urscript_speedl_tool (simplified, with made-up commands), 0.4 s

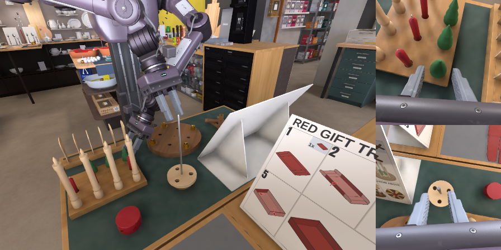R -45 227 457, 35 88 -32, -67 0 -74, 30. L -238 423 552, -47 77 -43, -68 0 74, 44. Base. Camera 483, -1 50 87, 100 3 0

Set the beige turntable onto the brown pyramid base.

right: speedl(in_tool([0.000, 0.001, 0.000, 0.00, 0.00, 0.00]), a=5)
right: rq_move(185)
left: speedl(in_tool([0.002, 0.001, 0.056, 0.00, 0.00, 0.00]), a=5)
left: rq_move(153)
set_base([0.000, 0.000, 0.000])
